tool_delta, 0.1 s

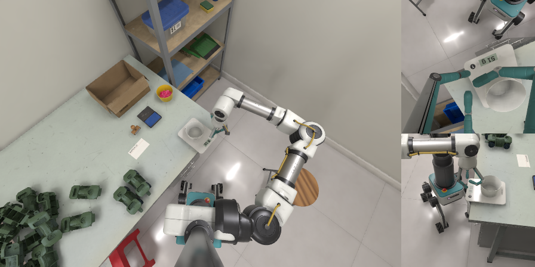R 95 906 357, 0 100 0, -100 0 8, 9, tips 0 0 200, 14 8 146, -14 8 146. Camera 1015, 0 93 36, 100 0 0

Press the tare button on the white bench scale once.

R504470462500500500501t500500500i500500500m500500500
